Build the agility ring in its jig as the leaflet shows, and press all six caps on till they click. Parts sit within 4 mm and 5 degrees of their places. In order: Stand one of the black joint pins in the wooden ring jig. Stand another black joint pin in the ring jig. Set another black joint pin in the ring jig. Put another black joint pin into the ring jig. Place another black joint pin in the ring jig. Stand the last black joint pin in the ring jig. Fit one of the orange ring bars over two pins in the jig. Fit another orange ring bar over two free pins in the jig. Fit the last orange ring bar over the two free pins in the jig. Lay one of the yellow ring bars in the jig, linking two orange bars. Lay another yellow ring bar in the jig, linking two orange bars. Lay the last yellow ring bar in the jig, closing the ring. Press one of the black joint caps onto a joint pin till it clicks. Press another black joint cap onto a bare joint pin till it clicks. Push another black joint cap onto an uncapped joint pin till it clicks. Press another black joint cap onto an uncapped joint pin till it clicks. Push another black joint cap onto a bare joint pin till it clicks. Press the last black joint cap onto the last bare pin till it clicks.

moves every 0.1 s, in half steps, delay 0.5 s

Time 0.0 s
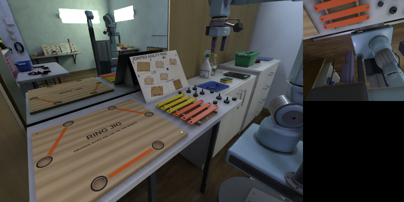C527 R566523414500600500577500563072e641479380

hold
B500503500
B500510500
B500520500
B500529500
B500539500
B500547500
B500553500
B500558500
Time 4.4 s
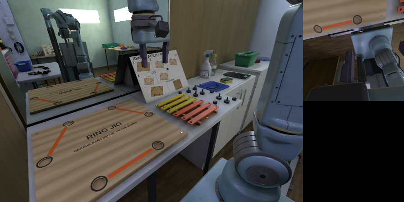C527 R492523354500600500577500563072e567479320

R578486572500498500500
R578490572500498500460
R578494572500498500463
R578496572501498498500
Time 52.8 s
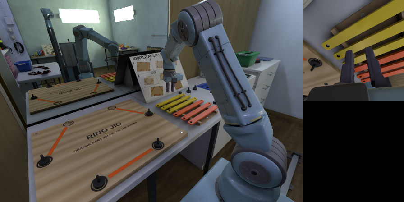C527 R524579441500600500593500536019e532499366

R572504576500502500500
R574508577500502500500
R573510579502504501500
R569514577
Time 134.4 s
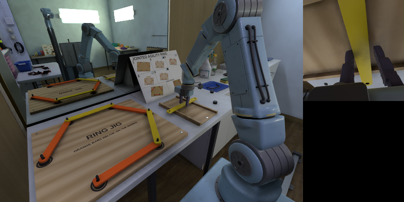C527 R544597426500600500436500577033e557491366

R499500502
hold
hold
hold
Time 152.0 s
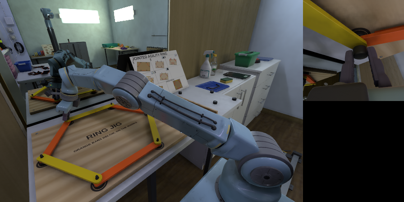C527 R394589392466594495515500401022e482541352

R500500500
hold
hold
R500500500500500500511
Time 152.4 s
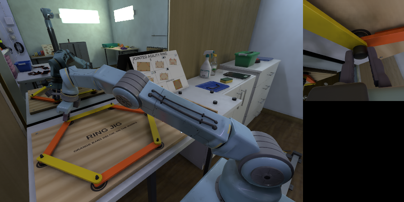C527 R394590392466594495515500401022e482541352

hold
hold
hold
R499496502
R498488504
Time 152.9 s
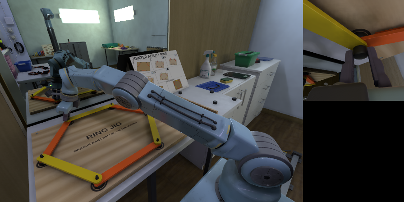C527 R394590392466594495515500401023e482541352

R500476506
R500466504
R513464510
R538472523501498498500
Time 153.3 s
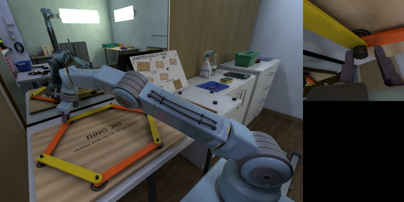C527 R394590392466594495515500401034e482541352

R565478536501496498500
R580482547500494496500
R589484551500492494500e540442504
R594488555500492494500
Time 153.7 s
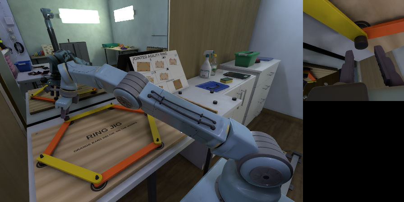C527 R395583393466594495515500401034e482541354

R596490551502490494500
R597494554503490493500
R596494556501490492500
R594496555501490492500
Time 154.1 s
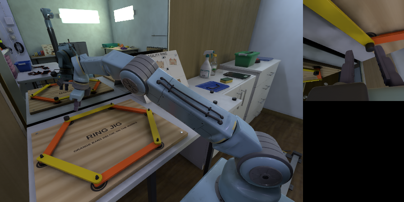C527 R411579403469595494519500402034e491527354

R596496556501490492500
R595496553500490494500
R594498555500490494500
R594498555503490493500
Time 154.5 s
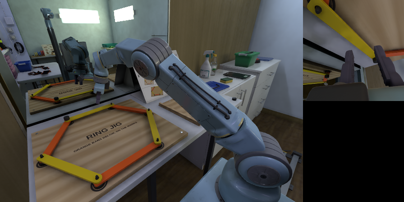C527 R432577415474596493526500404034e500517358

R594498555503490493500
R592500554503490493500
R594500555503490493500
R596502556503490493500
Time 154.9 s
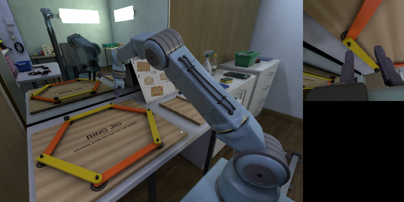C527 R450576425478597492533500406034e507513362

R596502556502490494500
R594504555502490494500
R594504555503490493500
R592506554505490493500
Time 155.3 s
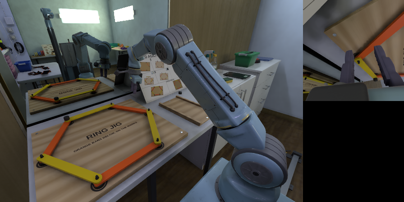C527 R473576439485599493541500409034e517510370

R592506554504490495500
R594506555502490494500
R593508557503490493500
R594512555505490493500
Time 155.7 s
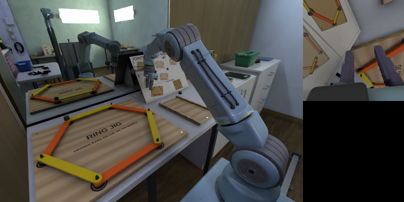C527 R495577451490599494548500412034e524510377

R592518554504490495500
R590526553504490495500
R583534550504492495500
R573538544504494495500
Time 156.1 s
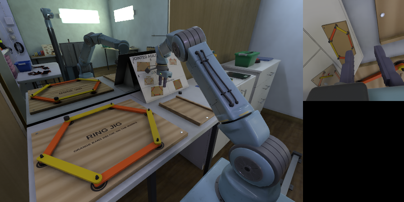C527 R513578462494600496554500416034e530512383

R557534535502494496500
R542526524
R522516514503498499500
R508508506
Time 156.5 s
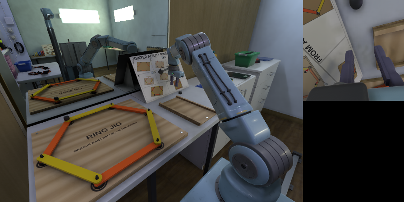C527 R533583473498600498561500420034e539517392

hold
hold
hold
R496508498
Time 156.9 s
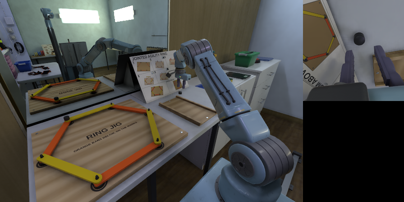C527 R544590480500600500564500423034e545523400

R496520500
R494526500
R496526500
R496524498
R501526498
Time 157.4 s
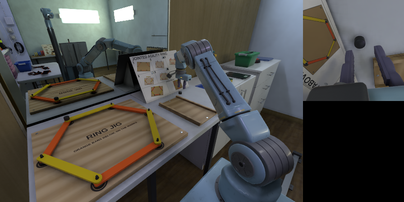C527 R545590480500600500564500423034e545523400

R502524496
R503520497
hold
hold
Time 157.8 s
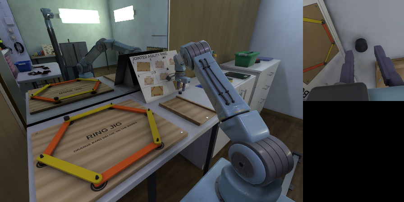C527 R543595480500600500564500423034e544524400

R500500500
R500500500500500500466
hold
hold
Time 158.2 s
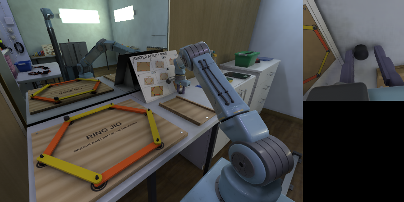C527 R544600480500600500564500423034e543525401

hold
hold
hold
hold
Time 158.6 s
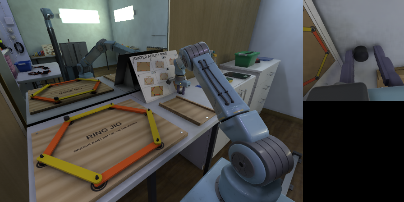C527 R544600480500600500564500423024e543525401

hold
R500494500
R501484498
R501468498
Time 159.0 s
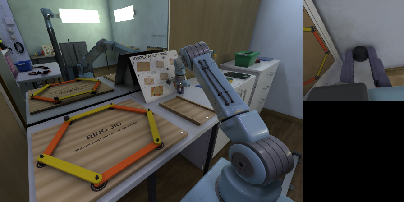C527 R544600480500600500564500423022e543525401

R497458497
R484452487
R469450470
R453446456498500499500
R440442446
